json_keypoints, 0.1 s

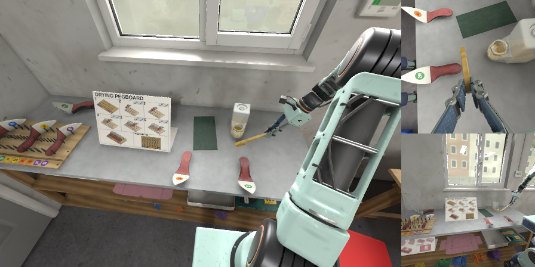R 539 -127 183, 2 43 -90, 100 5 5, 13. Base. Head 6 49. Camera -2 143 763, 66 7 -75, 10 -99 0
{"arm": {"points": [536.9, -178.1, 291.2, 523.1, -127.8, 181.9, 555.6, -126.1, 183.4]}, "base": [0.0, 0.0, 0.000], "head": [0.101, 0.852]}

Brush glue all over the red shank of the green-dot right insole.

{"arm": {"points": [508.6, -214.0, 251.9, 495.5, -146.8, 152.3, 524.5, -145.7, 153.4]}, "base": [0.0, 0.1, 0.000], "head": [0.098, 0.850]}
